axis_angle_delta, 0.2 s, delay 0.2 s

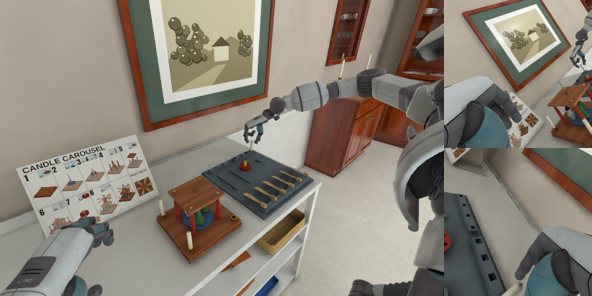R 823 -360 93, 5 2 -100, 86 50 5, 16, tips 21 33 153, 23 84 155, 9 54 93. L 560 600 296, 37 -35 -86, -61 60 -51, 62, tips 22 -17 153, 30 -99 154, 6 -99 154. Camera 224 640 664, 56 -68 -47, -77 -63 -2

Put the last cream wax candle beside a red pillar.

right position: 0.0 -0.1 -0.1; gripper: 0.9; thumb: 0.0 0.4 0.0; index: 0.0 -0.5 0.0; middle: 0.0 0.0 0.0
left position: 0.0 0.0 0.0; gripper: 6.2; thumb: 0.0 0.0 0.0; index: 0.0 0.0 0.0; middle: 0.0 0.0 0.0
